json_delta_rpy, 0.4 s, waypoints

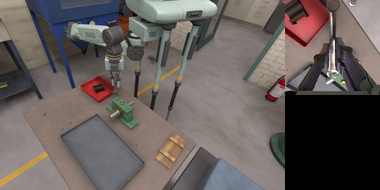R 462 229 120, 0 0 -100, -90 44 0, 13. Base. Camera 687 808 620, -42 -60 -69, -86 50 8

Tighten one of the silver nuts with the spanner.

{"arm": {"position": {"x": 1.2, "y": 4.1, "z": -13.8}, "rotation": {"roll": 0.0, "pitch": -0.2, "yaw": 1.1}, "grip": 0.00}, "base": {"forward": -0.1, "left": -0.1, "turn_left": 0.0}}
